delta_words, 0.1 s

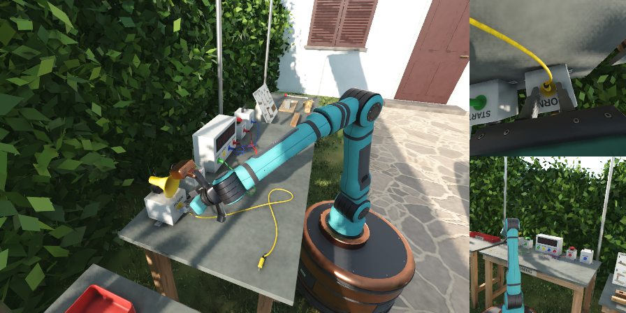R -173 558 577, -73 63 27, -35 0 -94, 32. Camera 618, 1 51 86, 100 -1 0

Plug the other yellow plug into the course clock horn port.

R right 1 up 1 tipaway 0
